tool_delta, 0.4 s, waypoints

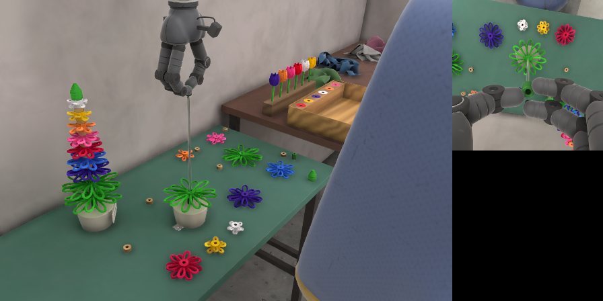R -80 317 833, 1 100 0, -54 0 -84, 2, tips 0 -15 159, 15 14 161, -15 5 158. Camera 674, 1 49 87, 100 -3 0

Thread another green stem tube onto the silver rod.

R500500508500500501498t500504497i500493497m500501500
